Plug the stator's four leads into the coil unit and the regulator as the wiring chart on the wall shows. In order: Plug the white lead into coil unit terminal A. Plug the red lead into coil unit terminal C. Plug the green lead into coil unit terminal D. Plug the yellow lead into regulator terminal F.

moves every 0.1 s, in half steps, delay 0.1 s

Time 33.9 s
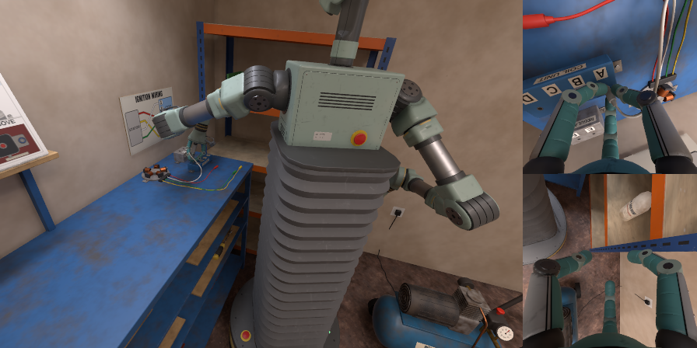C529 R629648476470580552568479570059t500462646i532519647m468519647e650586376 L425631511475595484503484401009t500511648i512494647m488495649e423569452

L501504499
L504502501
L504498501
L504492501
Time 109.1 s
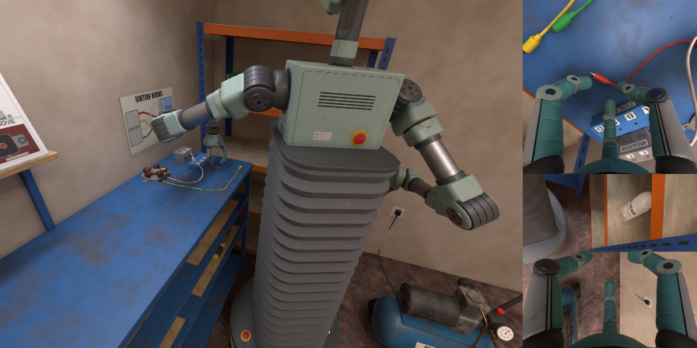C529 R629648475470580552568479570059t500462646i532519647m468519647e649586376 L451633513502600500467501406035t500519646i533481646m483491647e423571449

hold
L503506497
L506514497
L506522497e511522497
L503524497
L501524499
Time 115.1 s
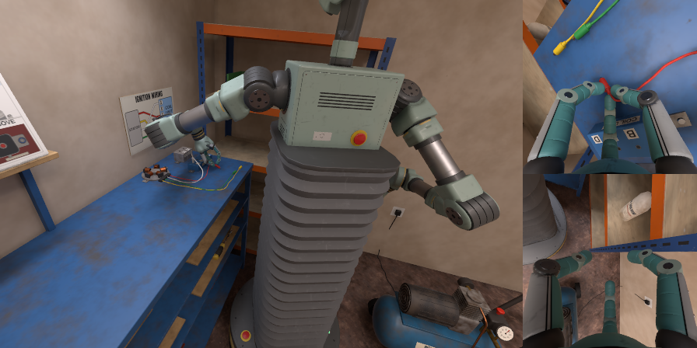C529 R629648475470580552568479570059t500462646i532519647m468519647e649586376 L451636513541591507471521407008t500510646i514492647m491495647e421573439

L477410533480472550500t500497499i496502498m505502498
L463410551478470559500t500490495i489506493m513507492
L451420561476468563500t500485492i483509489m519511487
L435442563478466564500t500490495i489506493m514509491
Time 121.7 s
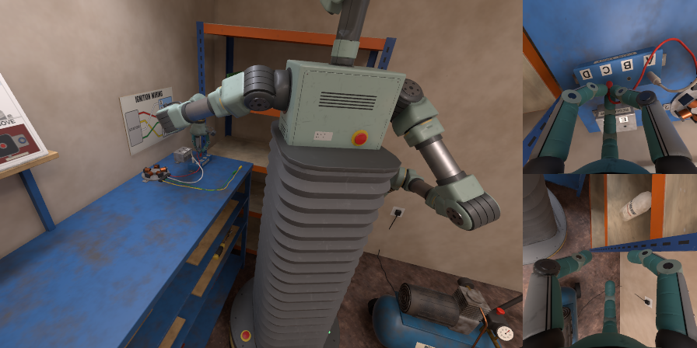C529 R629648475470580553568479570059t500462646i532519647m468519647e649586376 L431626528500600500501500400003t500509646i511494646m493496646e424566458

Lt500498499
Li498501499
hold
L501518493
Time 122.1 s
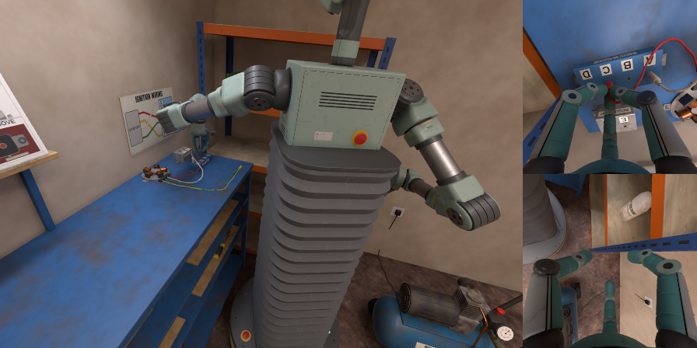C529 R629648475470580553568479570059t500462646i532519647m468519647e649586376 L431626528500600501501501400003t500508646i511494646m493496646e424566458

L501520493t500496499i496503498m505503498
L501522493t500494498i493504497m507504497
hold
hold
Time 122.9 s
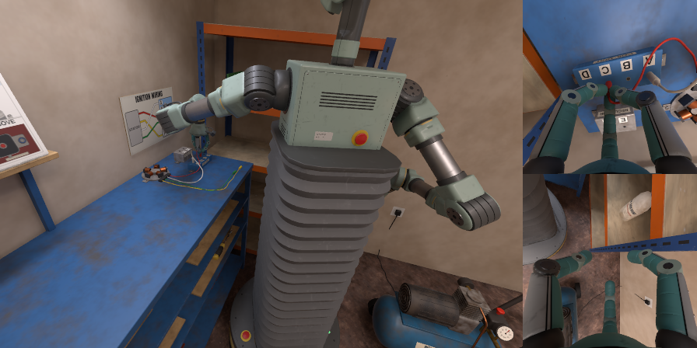C529 R629648475470580553568479570059t500462646i532519647m468519647e649586376 L430627528500600501502501400003t500508646i511494646m494496646e424566458

L501516496t500498499i498501499m502501499
Li498501500
L504510496
L504506496t500496498i495503498m505503498
L504498498m506504497
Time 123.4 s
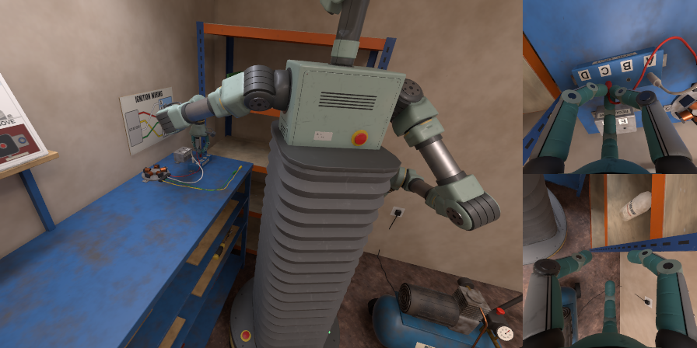C529 R629648475470580553568479570059t500462646i532519647m468519647e649586376 L430627528500600500502500400003t500508646i511494646m493496646e424567458

L504492498m506504498
L504492498m506503498
L504492498m505503498
Lt500497499i497502499m504502498
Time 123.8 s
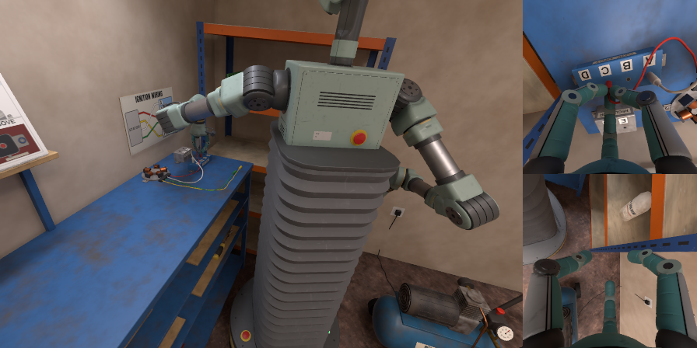C529 R628648476470580552568479570059t500462646i532519647m468519647e649586376 L430627528500600500501500400003t500508646i510494646m493496647e424566458

Lt500498499
Li498501499m503502498
Lt500498499
Lt500499499i499501499m503501498
L501496499t500506501i505498500m496497500
L500498500t500520501i515492501m484490501
L499496499t500528501i521488501m476486500
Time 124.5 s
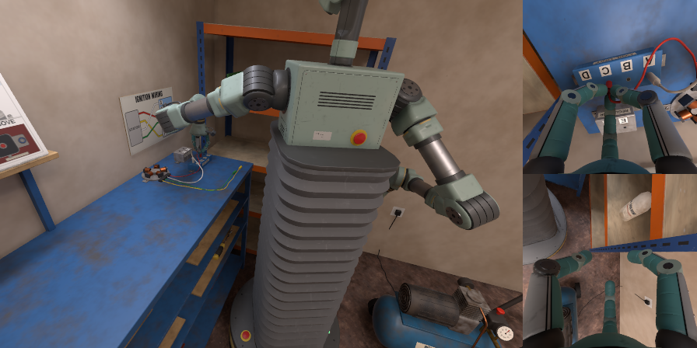C529 R628648475470580552568479570059t500462646i532519647m468519647e649586376 L431627528500600500501500400008t500512647i512493646m491495647e424566458

L500492500t500523499i518489500m479488499
L510470504m487492499
L526448508500498500500
L555434506500492500500
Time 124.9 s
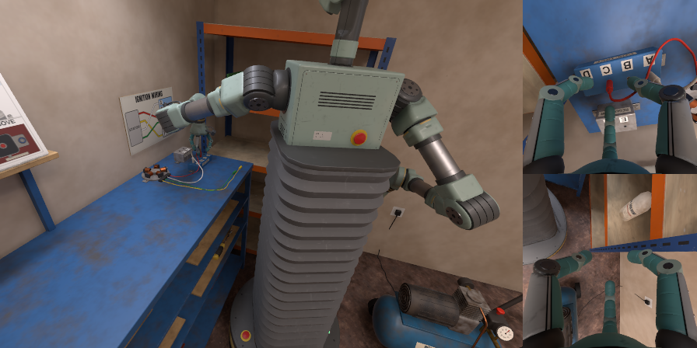C529 R629648475470580552568479570059t500462646i532519647m468519647e649586376 L431625528500600500501500400058t500538646i532482646m468482646e424566458

L582434495500482500500
L605458467500468500500i501500500m499500500e493488499
L616484442500456500500e490498482
L619504420501448499500e489506473
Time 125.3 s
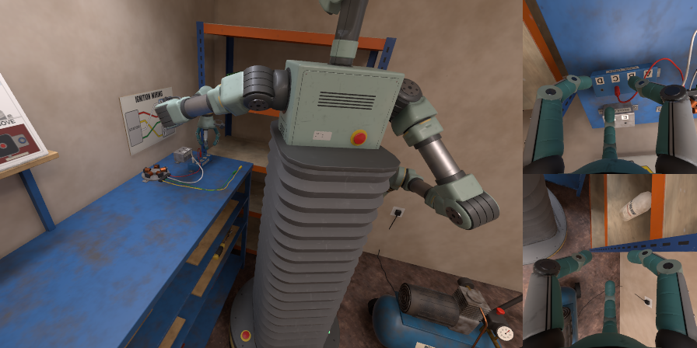C529 R629648476470580552568479570059t500462646i532519647m468519647e649586376 L442617528500600500511500401060t500538646i533481646m467481646e423562460

L621516410501444499500
L621520408501442499500
L619528409501440499500
L609546416501444499500
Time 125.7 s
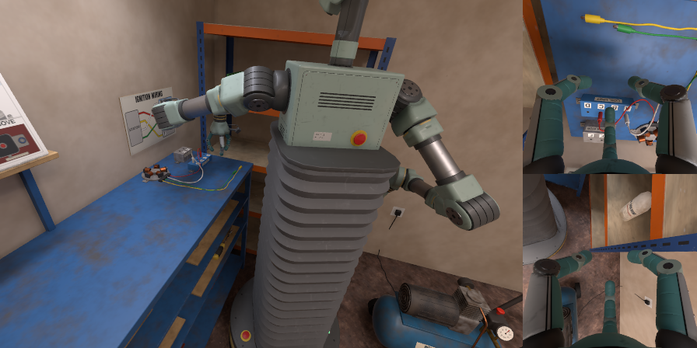C529 R629648475470580553568479570059t500462646i532519647m468519647e649586376 L460619515500600501538501407061t500538646i533481646m467481646e421563456

L596568428500448497500
L573576443500458497500
L553570459500468497500
L532546475501480499500
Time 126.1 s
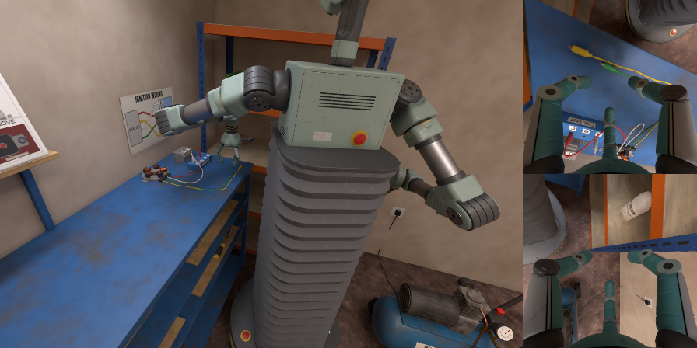C529 R629648475470580552568479570059t500462646i532519647m468519647e650586376 L474629505500600501560501420061t500538646i533481646m467481646e423568455

L517526485
hold
hold
L501498499
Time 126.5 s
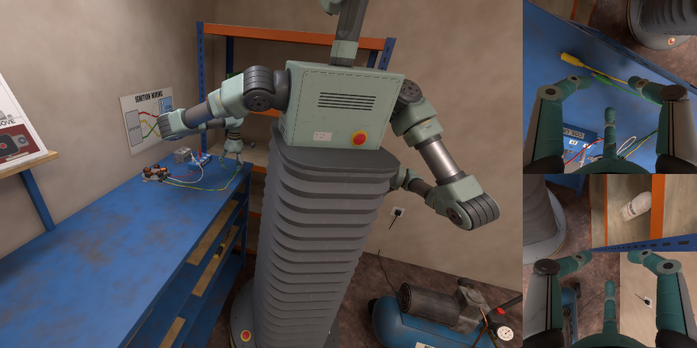C529 R629648475470580552568479570059t500462646i532519647m468519647e650586376 L477634503500600502565501424061t500538646i533481646m467481646e425572454

hold
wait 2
Lt500481500m516509500
hold
Lm514508500
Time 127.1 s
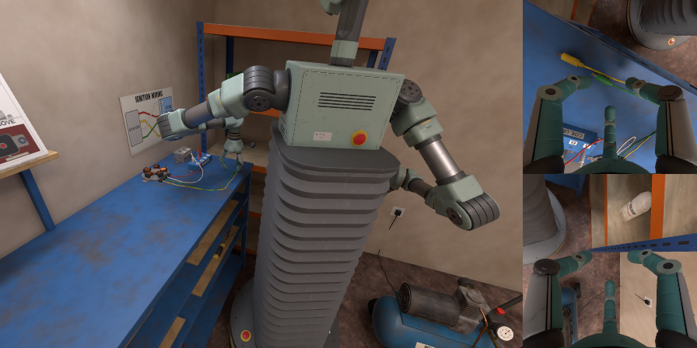C529 R629648475470580552568479570059t500462646i532519647m468519647e650586376 L477634503501600502565501424049t500529647i533481646m473485647e425572454

hold
hold
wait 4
L498506496500504500500
L496514496500506500500e505512491
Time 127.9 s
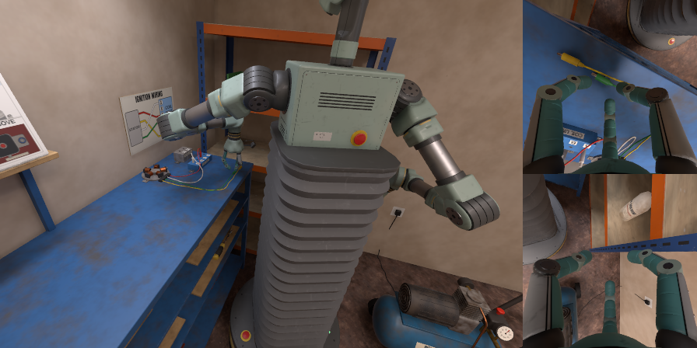C529 R629648475470580552568479570059t500462646i532519647m468519647e650586376 L477634503501600502565501424035t500520646i533481646m483490647e425572454

L496522496e508518488
L498524496500504500500
L500524497
L501520499
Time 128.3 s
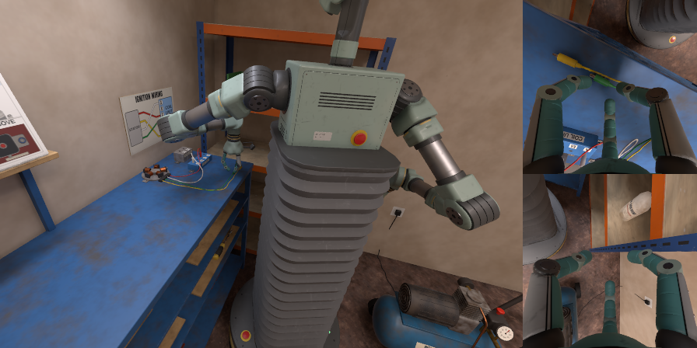C529 R629648475470580552568479570059t500462646i532519647m468519647e649586376 L476636502501600502564501423035t500519646i533481646m483490647e426574453

L500518500
L501514499
L501512499
L501508499
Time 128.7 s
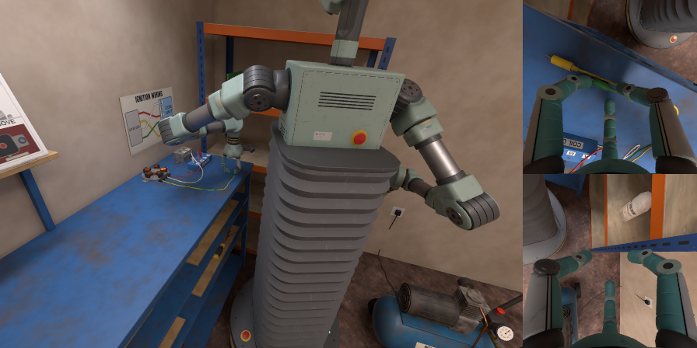C529 R629648475470580552568479570059t500462646i532519647m468519647e649586376 L476640502501600502563501422036t500519646i533481646m483490647e426576452

hold
hold
L500500497
hold
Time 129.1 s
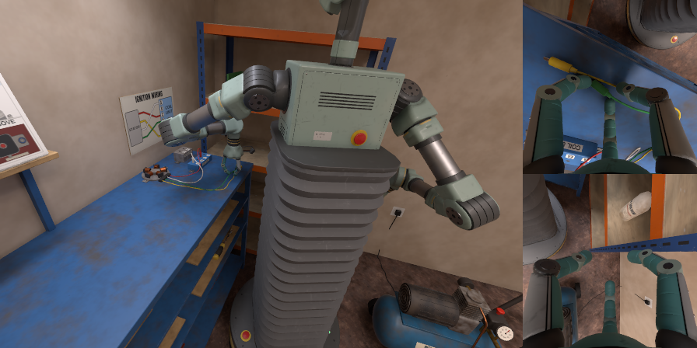C529 R629648475470580552568479570059t500462646i532519647m468519647e649586376 L476641502501600502563501423036t500519646i534481646m483490647e427576452

hold
hold
hold
hold
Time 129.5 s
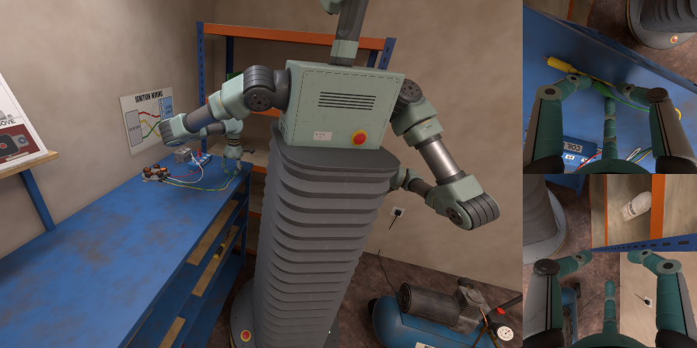C529 R629648475470580552568479570059t500462646i532519647m468519647e649586376 L476641502501600502563501423036t500519646i534481646m483490647e427576451

Lt500490500m508505500
hold
Lt500492500
hold
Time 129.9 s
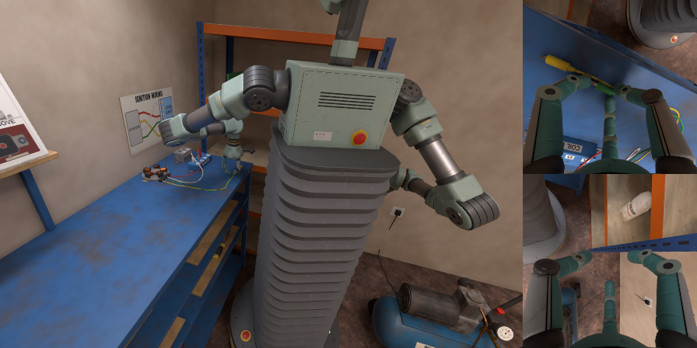C529 R629648475470580552568479570059t500462646i532519647m468519647e649586376 L476641502501600502563501423027t500513646i534481646m488493647e427576451

Lt500497500m505502499
Lt500496499m507504497
Lt500495499m508505496
Lt500495498m508505495
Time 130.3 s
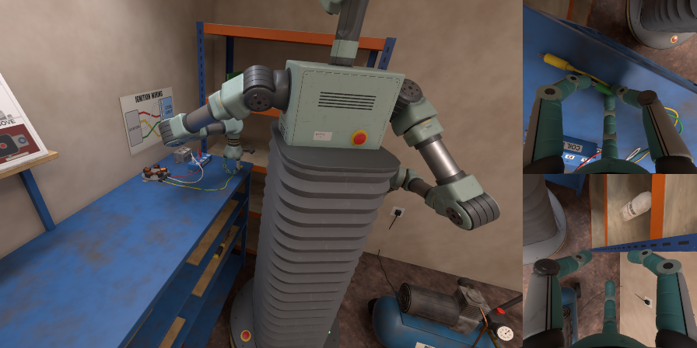C529 R629648475470580552568479570059t500462646i532519647m468519647e649586376 L476641502501600502563501423025t500511647i534480647m491494647e427576452

Lt500495498m507506495
Lt500495497
hold
hold
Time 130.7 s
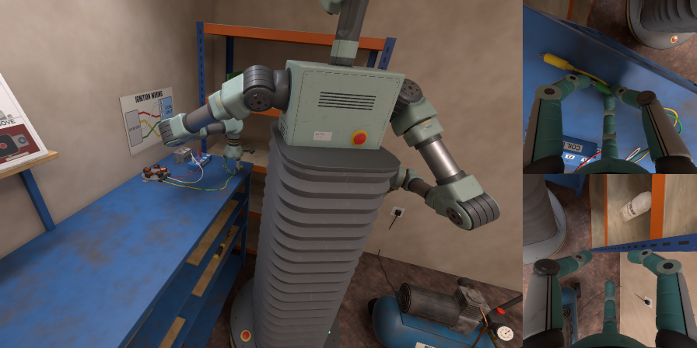C529 R629648475470580552568479570059t500462646i532519647m468519647e649586376 L476641502501600502563501423023t500510647i535480647m493495646e427576452

L500494497506500497500
L500488497513500495500
L500484494525500491500
L500480492535500486500t500502501m496499502
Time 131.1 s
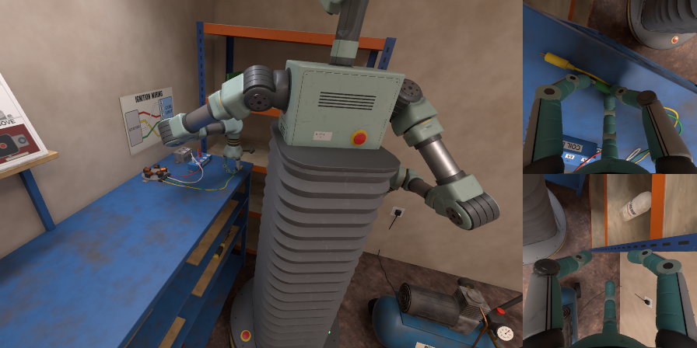C529 R629648476470580552568479570059t500462646i532519647m468519647e649586376 L476640502501600504563502423021t500508646i535480647m494496645e426576450

L498480490543500483500t500504502
L498480490546500483500t500503501m496498502
L497484492545500485500t500501500
L498486493539500485500
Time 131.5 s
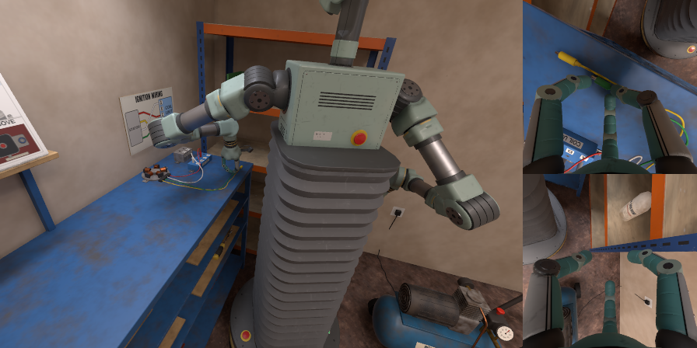C529 R629648475470580553568479570059t500462646i532519647m468519647e649586376 L476638502509597522564512424023t500510647i534481646m491495647e422574440

L498490496528502491500
L500492497517502494500
hold
hold
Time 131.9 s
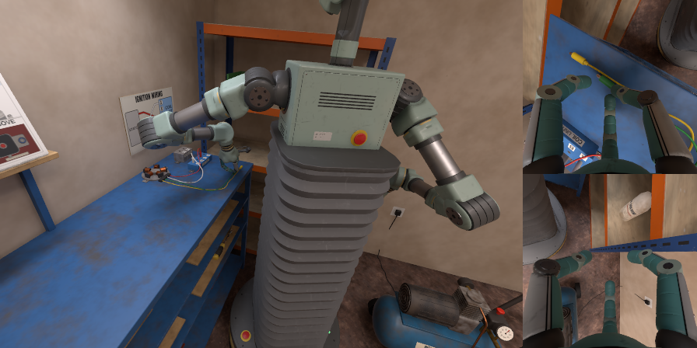C529 R629648475470580553568479570059t500462646i532519647m468519647e649586376 L476636502515591538565520427024t500510647i534481646m491495647e419570431

hold
hold
Li491505500
Li484509501
Li484509501
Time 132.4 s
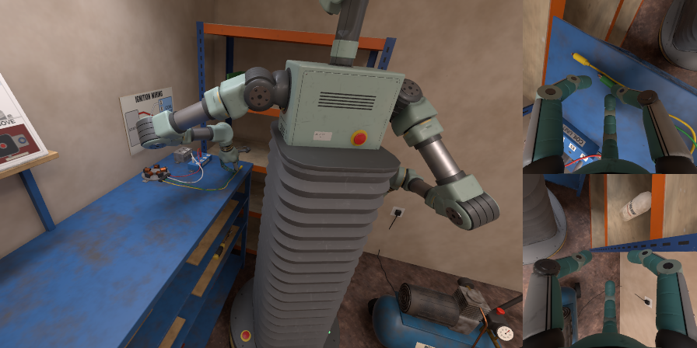C529 R629648475470580552568479570059t500462646i532519647m468519647e649586376 L476636502515591539565521427022t500510647i532482647m491495647e418570430

Li488507500
L501498499
hold
hold
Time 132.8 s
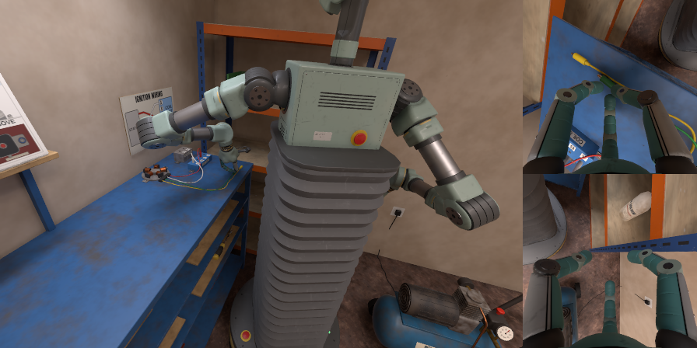C529 R629648475470580552568479570059t500462646i532519647m468519647e649586376 L476636502515591539565521427010t500510647i516491647m491495647e418570430

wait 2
L501500499492500503500t500510500i502498500m491495500
L503502500483500506500t500518500i510494500m484491500
L503506500472500512500t500525500i517490500m478487500
L503508500465500514500t500519500i516491500m482489500
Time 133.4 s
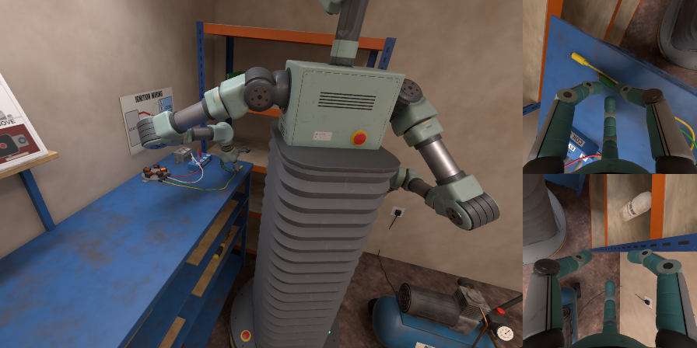C529 R629648475470580553568479570059t500462646i532519647m468519647e649586376 L476637502514592537564520426022t500519647i518490647m484491647e419571431

L503508500465500514500
L503506500471500511500m495497500
L503502500
L501500499490500505500
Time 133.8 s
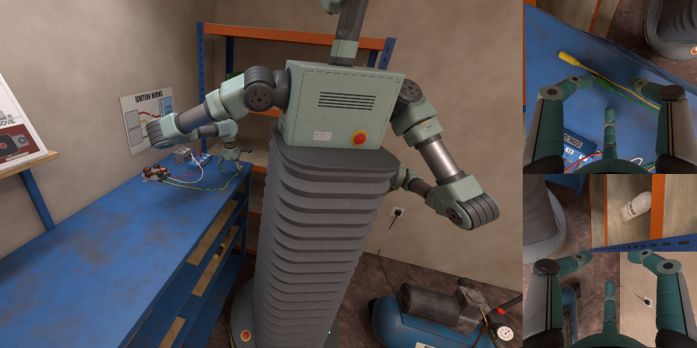C529 R629648476470580552568479570059t500462646i532519647m468519647e649586376 L476638501508598521564511424060t500538647i533481647m467481647e422574440

hold
hold
hold
hold
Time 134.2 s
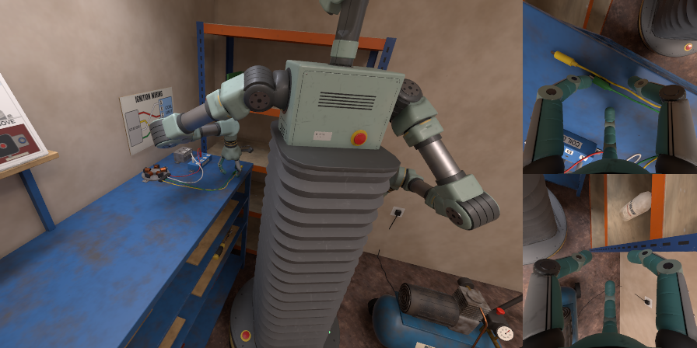C529 R629648475470580553568479570059t500462646i532519647m468519647e649586376 L476639501506598516563509423060t500538647i534481647m467481647e423574443

L503486503490500505500
L504474504482500508500
L504466507475500509500
L504466507475500509500
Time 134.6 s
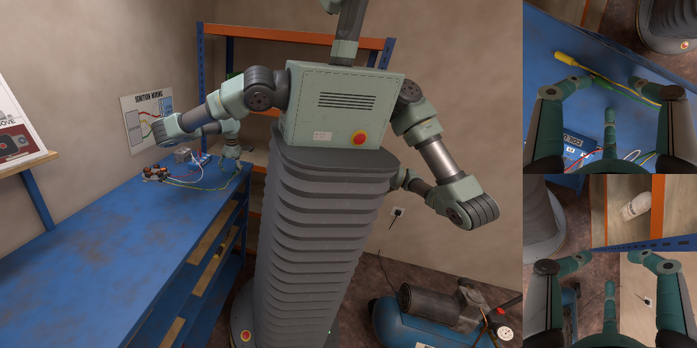C529 R629648475470580552568479570059t500462646i532519647m468519647e649586376 L476637502504599512563506423061t500538647i534481647m467481647e423574445

L503474506482500508500
L501482501
hold
hold
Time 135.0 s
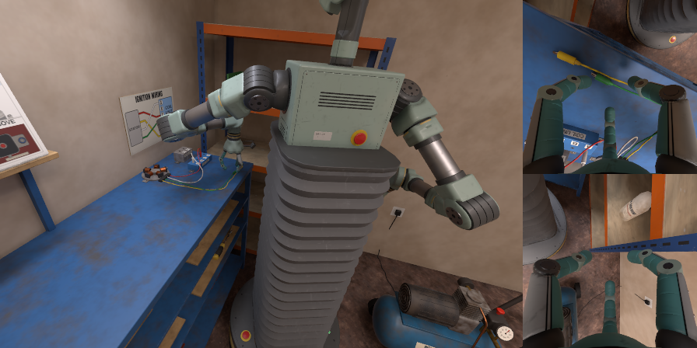C529 R629648476470580552568479570059t500462646i532519647m468519647e649586376 L476634502501600502563501422061t500538647i534481647m467481647e425573453

hold
hold
hold
Lt500481500m516510500
hold
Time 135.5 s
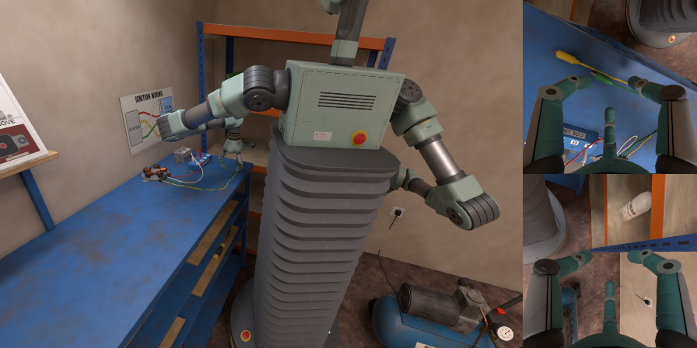C529 R629648475470580552568479570059t500462646i532519647m468519647e649586376 L476633502500600502563501422061t500538647i534481647m467481647e425573453

hold
hold
hold
Lm501500500
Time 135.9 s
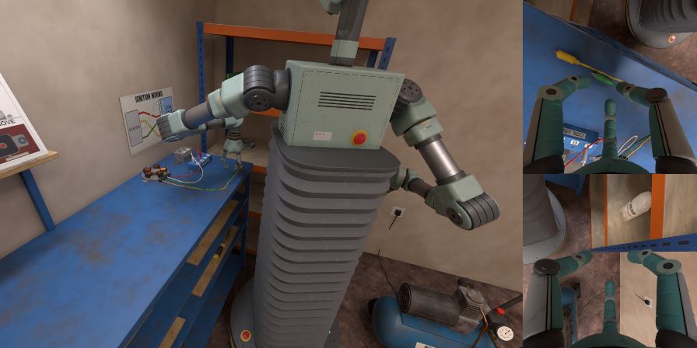C529 R629648475470580552568479570059t500462646i532519647m468519647e649586376 L476633502500600502563501423036t500519647i534481647m482490647e425573453

Lm501500500
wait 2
L501506499
L503514497
L503522497
L501524496
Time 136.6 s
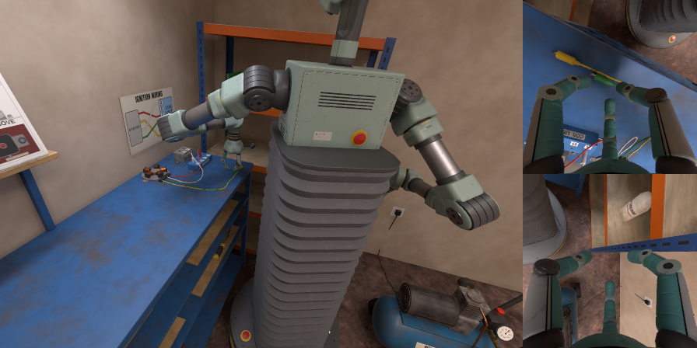C529 R629648475470580552568479570059t500462646i532519647m468519647e649586376 L476635502500600502563501423035t500519647i534481647m483491647e425573453

L500524497
L501520499
L501518499
L501514499
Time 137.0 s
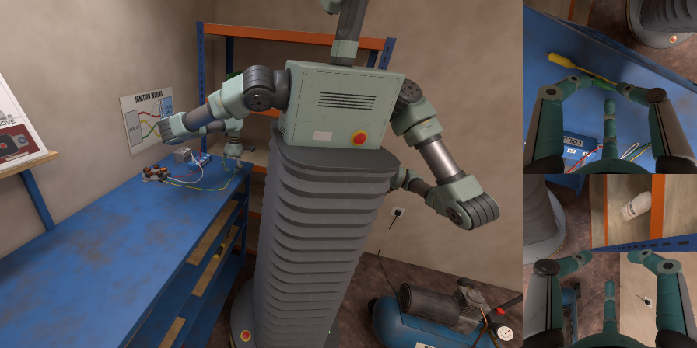C529 R629648475470580552568479570059t500462646i532519647m468519647e649586376 L476638502500600502563501423035t500519647i534481647m483491647e426575452

L501512499
L501508499
hold
L501502499
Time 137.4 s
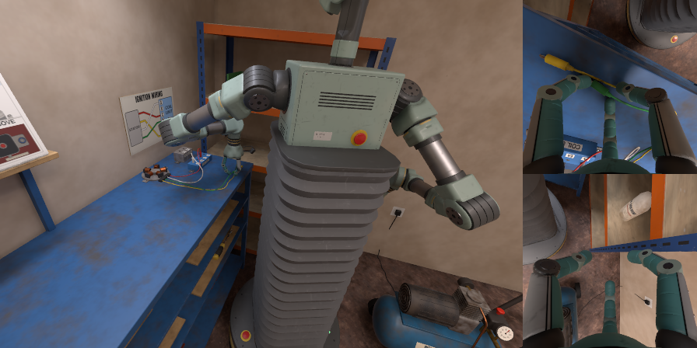C529 R629648475470580552568479570059t500462646i532519647m468519647e649586376 L477640502500600502563501422035t500519647i534480647m483491647e427576452

hold
hold
hold
hold
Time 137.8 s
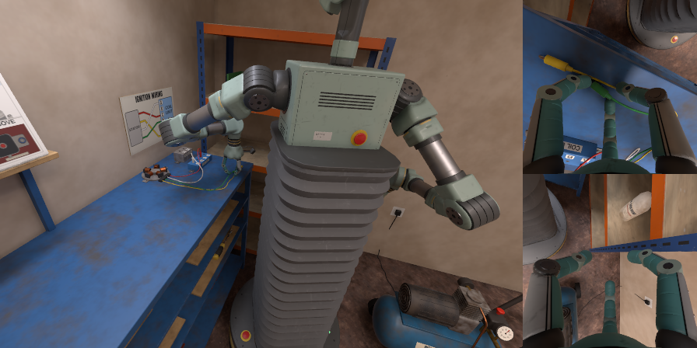C529 R629648475470580552568479570059t500462646i532519647m468519647e649586376 L477641502500600502563501422036t500519647i534480647m483491647e427577452

Lt500491500m508505500
hold
hold
hold
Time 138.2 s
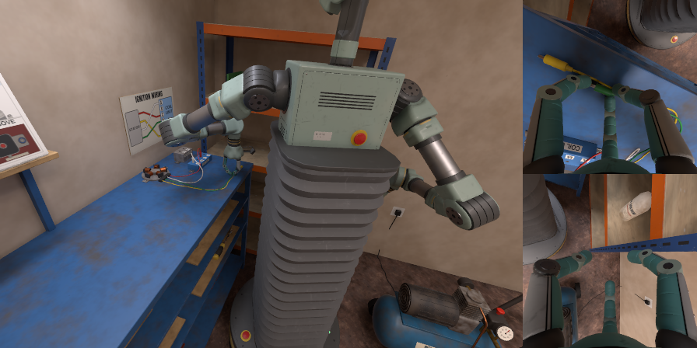C529 R629648475470580552568479570059t500462646i532519647m468519647e649586376 L477641502500600502563501422026t500512647i534481647m489494647e427577452

Lt500498500m504502499
Lt500496499m506502498
Lt500495498m507503497
Lt500494498m508504496
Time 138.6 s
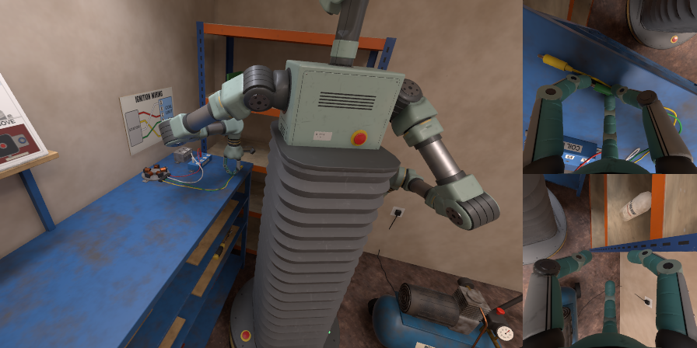C529 R629648475470580552568479570059t500462646i532519647m468519647e649586376 L477641502500600502563501422024t500510647i534481647m491494648e427577452

Lt500495497m507505495
Lm507506494
hold
hold
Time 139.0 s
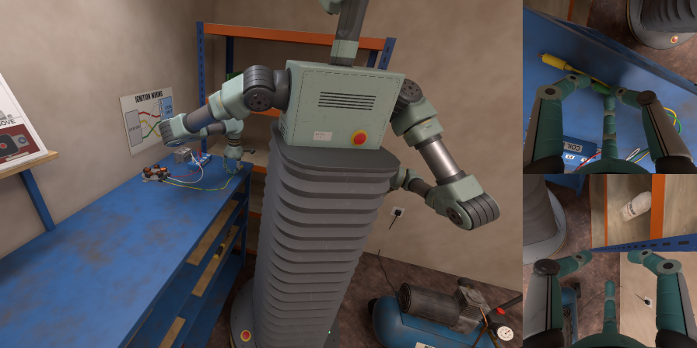C529 R629648475470580552568479570059t500462646i532519647m468519647e649586376 L477641502500600502563501422022t500508646i535480647m493495646e427577452

hold
hold
L500494497506500497500
L498490496513500495500
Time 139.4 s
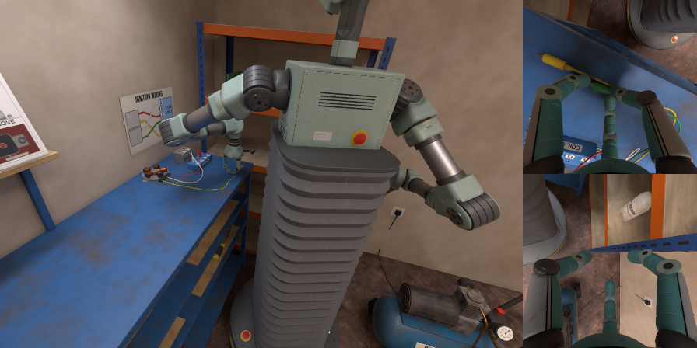C529 R629648475470580552568479570059t500462646i532519647m468519647e649586376 L477641502500600502563501422021t500508645i535480647m493496645e427576452

L497484494524500489500
L498480493535500486500t500505503m495497505e473490427
L497480492543500483500t500504502m495497504
L498480490546500483500t500502501m497498502
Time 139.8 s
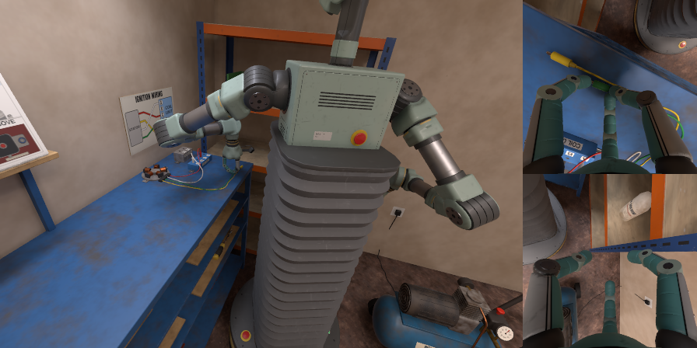C529 R629648476470580552568479570059t500462646i532519647m468519647e649586376 L476639502505599513564507423022t500509647i534481647m493496646e424575446

L498484490545500485500
L498486493539500485500
L500490494528500491500
L500492497517500494500
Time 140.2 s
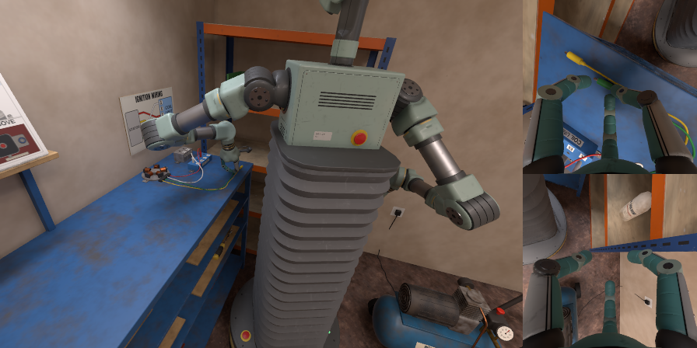C529 R629648475470580553568479570059t500462646i532519647m468519647e649586376 L476637501513593535565518426023t500510647i534481647m491495647e420573433

hold
hold
hold
hold
Li491505500
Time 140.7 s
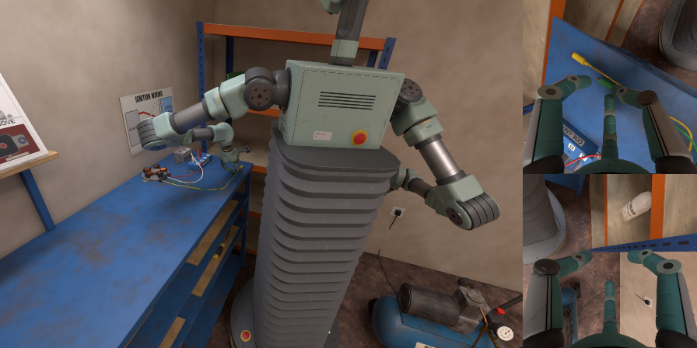C529 R629648475470580552568479570059t500462646i532519647m468519647e649586376 L476636502515591539565521427023t500510647i534481647m491495647e419571429

Li484509500
Li483509500
Li488507499
L501498499
